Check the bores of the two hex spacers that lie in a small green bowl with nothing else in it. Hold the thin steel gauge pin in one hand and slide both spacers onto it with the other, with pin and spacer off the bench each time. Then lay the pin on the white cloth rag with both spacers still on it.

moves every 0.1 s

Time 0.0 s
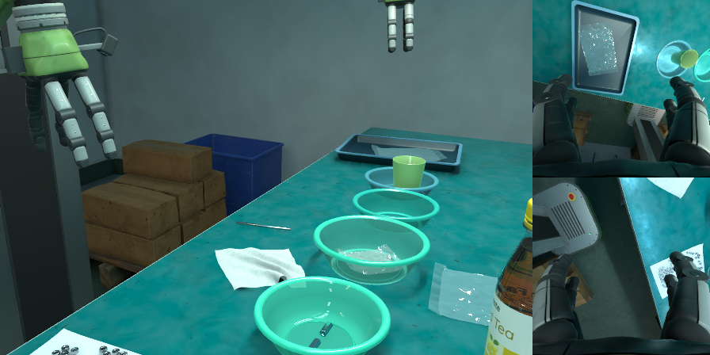C518 R435541409511599500567492427126t518426647i518574647m482574647r482426647e368511447 L579517551506599490477492403126t518574647i518426647m482426647r482574647e502476542

R499500500 L498499500
hold
hold
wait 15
R499499499 L498499498500501499500t500499500i500501500m500501500r500499500
R504499496499499499500t500506500i500494500m500494500r500506500 L493500492502506498500t500494500i500506500m500506500r500494500
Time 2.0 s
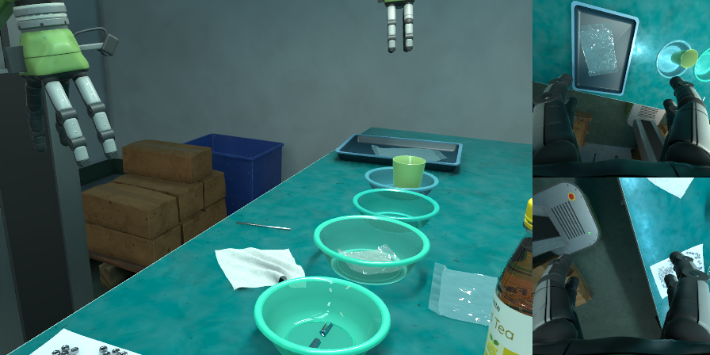C518 R435541409511599499568492427126t518426647i518573647m482573647r482426647e368511447 L578517550507599490476492403126t518573647i518427647m482427647r482573647e502476542

R509500493498499497500t500512500i500489500m500489500r500511500 L486502484504513496500t500488500i500512500m500512500r500488500
R513500491497499496500t500511500i500489500m500489500r500511500 L480504477505519494500t500489500i500512500m500512500r500488500
R516500489496498496500t500509499i500490499m500490499r500511499 L476505473506523493500t500491500i500511500m500511500r500489500e473528481
R520500488495497495500t500506500i500489500m500489500r500511500 L473506470508525493500t500494500i500511500m500511500r500489500e467524480
R523500486495497494500t500505500i500489500m500489500r500511500e508509495 L472506469508527492500t500495500i500511500m500511500r500489500e466525480
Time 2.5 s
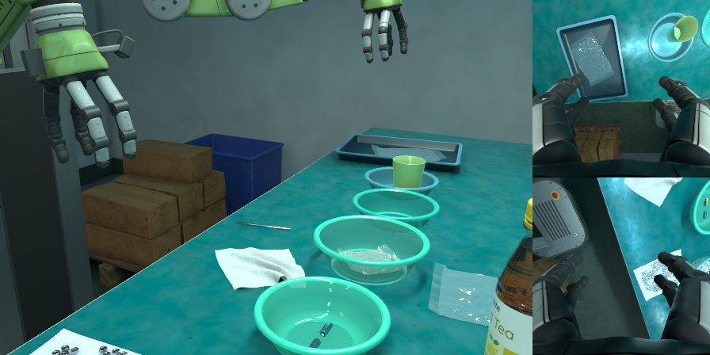C518 R445541403519598493569482430098t518442647i518556647m482556647r482445647e374515443 L567520537518598498440509421097t518558647i518445647m482445647r482555647e489490533

R524499485495498493500t500506500i500488500m500488500r500512500 L472507468508528492500t500495500i500511500m500511500r500489500
R525499485495498493500t500507500i500489498m500489498r500511498 L472507468507528493500t500493499i500511497m500511497r500489497
R526500485494497493500t500508500i500489493m500489493r500511493 L472507469507528493500t500492500i500511493m500511493r500489493
R526500485494497494500t500508500i500488488m500488488r500512487 L473507469508528492500t500491500i500512487m500512487r500488487
R525499485495497494500t500508498i500488486m500488486r500512486 L473507468508527492500t500491498i500512487m500512487r500488487
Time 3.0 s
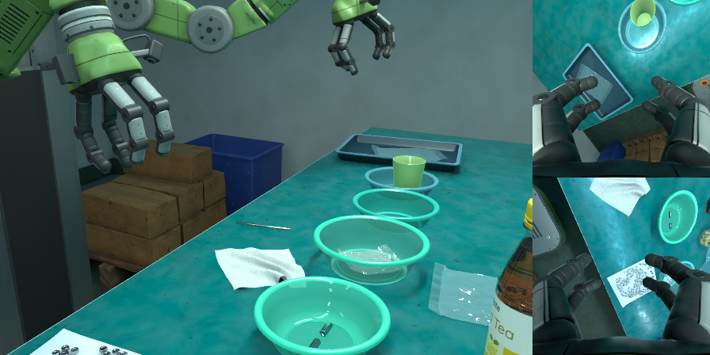C518 R460541394530594485570468436067t518453647i518536638m482536638r482464637e382519438 L553524520533594499412531464067t518547647i518464637m482464637r482536637e470507525

R525499485495497494500t500509494i500489490m500489490r500511490 L472508468508527493500t500491494i500511491m500511491r500489491
R525500485496497495500t500509491i500489495m500489495r500511496 L472508469508528493500t500492491i500511496m500511496r500489496
R524501485497497497500t500510488i500491499m500491499r500509499e509502495 L472508469507528494500t500490487i500509498m500509498r500491498e474524494
R524501485497497498500t500511490i500495500m500495500r500505500 L472509468507529495500t500489489i500506499m500506499r500494499
R525500486498497499500t500509493i500497500m500497500r500503500 L472510468507529495500t500491493
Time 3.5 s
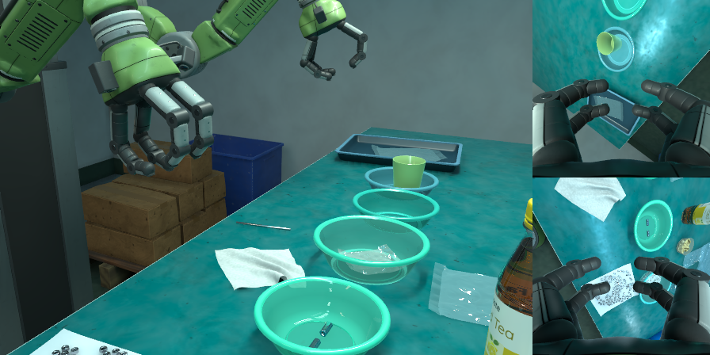C518 R474542386536591481572460443038t518470633i518523631m482523631r482477631e391520433 L538528503543590492412544517037t518530632i518477631m482477631r482523631e454520521

R525500486t500508497 L473510468507529497500t500493498
R524501485499498501500t500507499 L473511468507529498500t500495500
R524501485500497502500t500502498i500493497m500493497r500507497 L472511468507529499500t500495500
R524501486500497503500t500501500i500499500m500499500r500500499 L472512468508529501500
R524501486501497505500t500502499i500497499m500497499r500503499 L472513467509529502500
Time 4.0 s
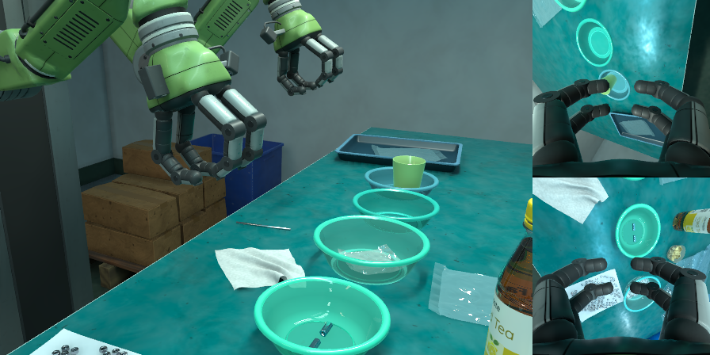C518 R488543378532593483576463446027t518476630i518519630m482519630r482481629e405517425 L523534485538591483437540566029t518522631i518478630m482478631r482522631e444525519

R524502486503497506500t500502501i500503501m500503501r500497501 L473514467508528504500
R524502485504498508500e536486479 L474513468509528505500e499497497
R523502485504498509500 L474513468509528506500
R524502486504497509500 L473514468509527507500
R523502487504497509500e520486489 L474515468510527508500e502484489
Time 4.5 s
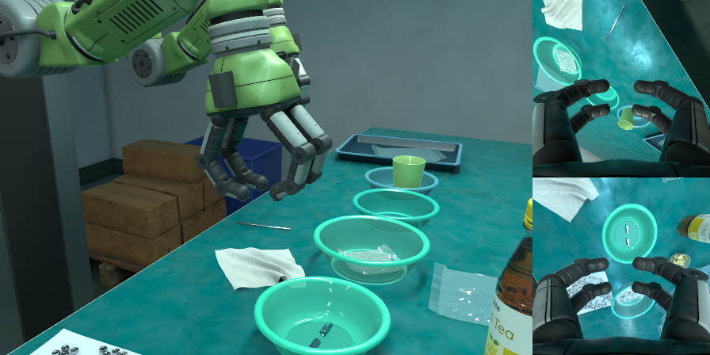C518 R502545370517598491583481448028t518478631i518522630m482522630r482479630e425506413 L508542467520597484477520595028t518522631i518478630m482478631r482522631e442523516

R521502488504498509500e517493491 L474515467510527508500e503478488
R520501488505498509500 L473514468510526508500
R518501490505498509500e521478487 L475513471509524507500e505483484
R515500492503498506500 L480511475507521506500e504482485
R511501494502499505500 L483509481506516505500e504486487
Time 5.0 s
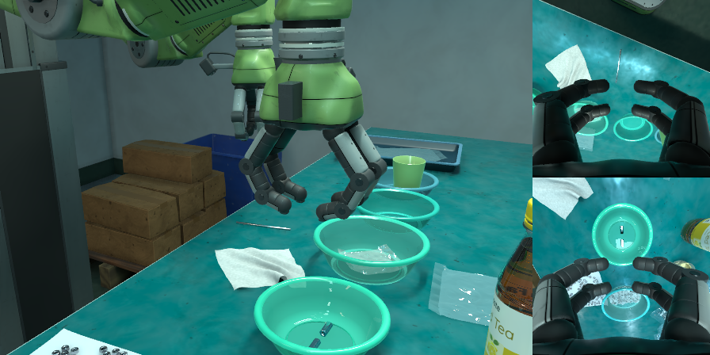C518 R512546364502600499587498450028t518478631i518522630m482522630r482478630e442494404 L495550451502600497520502598028t518522631i518478630m482478631r482522631e444513508

R507498496501499503500 L487505486504512503500e503490489
R502500499 L492502493502507502500
Re503480498 L497500499
Re502483499
R499498501500500500500
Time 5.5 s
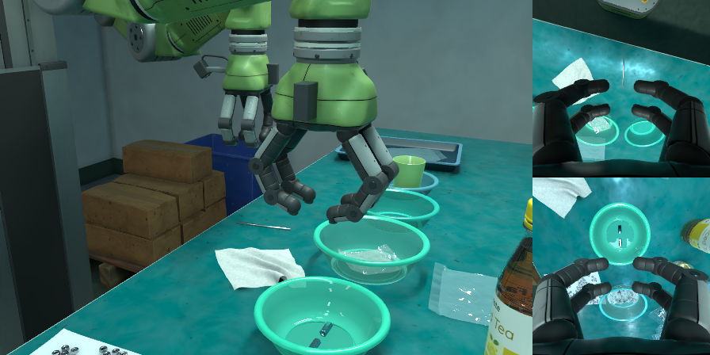C518 R513546363500600500587500451028t518478631i518522630m482522630r482478630e446488402 L492551448500600501529499596028t518522631i518478630m482478631r482522631e445510505

hold
hold
hold
hold
R498498502
R497498503 L498499501
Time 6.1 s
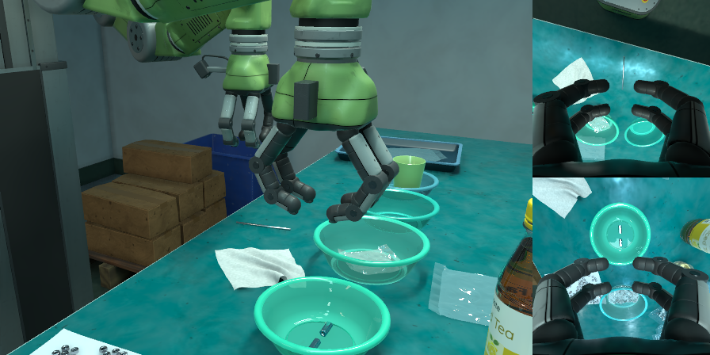C518 R513546363500600500587500451028t518478631i518522630m482522630r482478630e446487402 L492551448500600501528500596028t518522631i518478630m482478631r482522631e445510505

R498498502
L499499501
hold
hold
R498501501 L500501501
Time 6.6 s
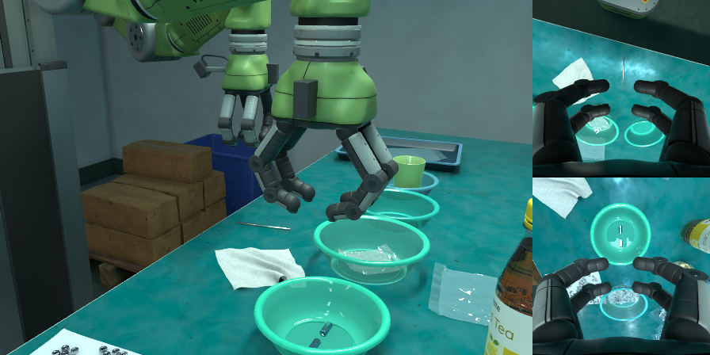C518 R513546364500600500587500451028t518478631i518522630m482522630r482478630e446487402 L492551448500600501528500596028t518522631i518478630m482478631r482522631e444510505

R498506501e501506500 L499506501e501508500
R498513501e501514499 L499514501e501516500
R499520501e501519499 L499521501e501521500
R500525501e501521500 L500525501e500524500
R499526501e501521500 L500526501e500525500
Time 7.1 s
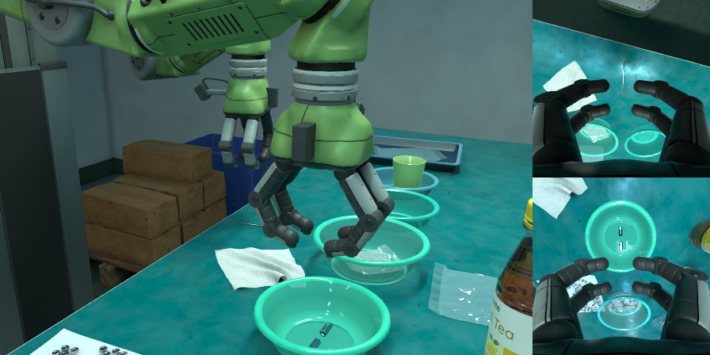C518 R513557364500600500587500451028t518478631i518522630m482522630r482478630e446496402 L492562449500600501528500596028t518522631i518478630m482478631r482522631e444519505

R499522501e501520500 L499523500e501523500
R499519501e501520500 L499520501e501521499
R498520501e501521500 L499521501e501522500
R498520501e501520500 L499521501e501522499
R499517501e501519500 L500517501e501520499
